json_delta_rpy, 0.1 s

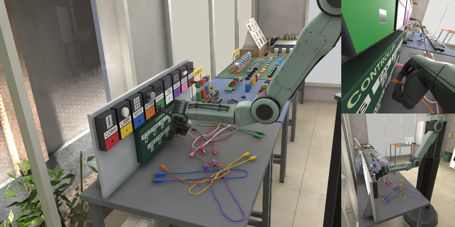R 448 -550 893, 32 -33 -89, -73 -69 0, 0, tips 22 41 128, 25 67 131, 8 54 75, -14 52 67. Base. Camera 831 767 1550, -26 -89 -36, -95 31 -8

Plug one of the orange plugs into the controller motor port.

{"arm": {"position": {"x": -2.4, "y": 2.4, "z": -0.1}, "thumb": {"thumb_x": -0.1, "thumb_y": -2.8, "thumb_z": 2.3}, "index": {"index_x": -0.5, "index_y": 2.9, "index_z": 2.2}}}
